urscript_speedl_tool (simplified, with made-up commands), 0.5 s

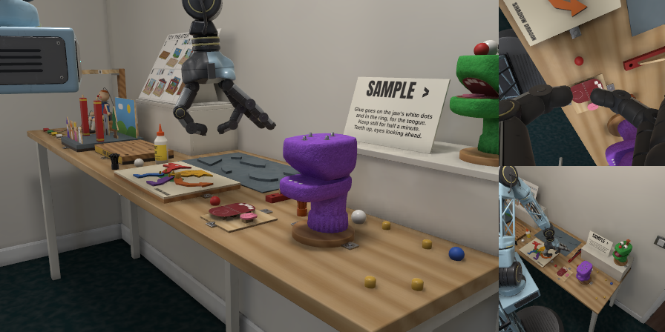R -82 151 998, 5 100 1, 98 -5 21, 21, tips 0 -24 158, 30 119 162, 0 21 160, -30 125 157. Camera 313, 0 22 97, 100 1 0

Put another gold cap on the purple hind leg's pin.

speedl(in_tool([-0.233, 0.094, -0.096, 0.00, 0.00, 0.00]), a=5)
rq_move(219)
set_thumb([0.000, 0.000, 0.000])
set_index([0.000, 0.000, 0.000])
set_middle([0.000, 0.000, 0.000])
set_ring([0.000, 0.000, 0.000])
